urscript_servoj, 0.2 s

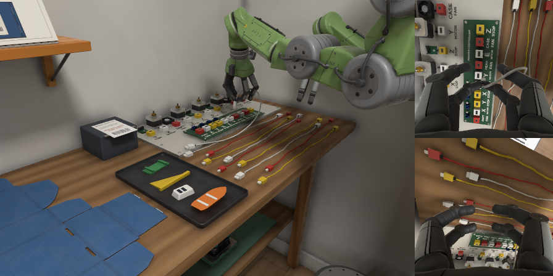R joints 3 -44 80 84 71 -151 -46, 402 -185 88, 11 12 -99, -33 94 8, 26, tips 18 -21 130, 18 21 130, -18 21 131, -18 -21 131. L joints -20 9 74 23 50 -117 63, 576 -38 104, 10 -24 -97, -99 -3 -10, 48, tips 18 31 147, 18 -33 147, -18 -11 143, -18 7 142. Torso joints 642. Base. Camera -28 831 416, 60 -69 -41, -75 -66 1
servoj([0.0561, -0.7721, 1.4039, 1.4696, 1.2384, -2.6427, -0.7953]) # right
rq_move(202) # right
set_thumb([0.018, -0.021, 0.130]) # right
set_index([0.018, 0.021, 0.130]) # right
set_middle([-0.018, 0.021, 0.131]) # right
set_ring([-0.018, -0.021, 0.131]) # right
servoj([-0.3568, 0.1555, 1.2989, 0.3958, 0.8782, -2.0474, 1.0965]) # left
rq_move(158) # left
set_thumb([0.018, 0.031, 0.147]) # left
set_index([0.018, -0.033, 0.147]) # left
set_middle([-0.018, -0.011, 0.143]) # left
set_ring([-0.018, 0.007, 0.142]) # left
set_torso([0.642])
set_base([0.000, 0.000, 0.0000])

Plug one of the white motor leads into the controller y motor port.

servoj([0.0570, -0.7621, 1.3842, 1.4861, 1.2344, -2.6403, -0.8094]) # right
set_index([0.018, 0.022, 0.130]) # right
servoj([-0.3564, 0.1336, 1.2951, 0.3928, 0.8496, -1.9964, 1.0661]) # left
set_middle([-0.018, -0.005, 0.141]) # left
set_ring([-0.018, 0.002, 0.140]) # left
set_base([0.000, 0.000, 0.0001])
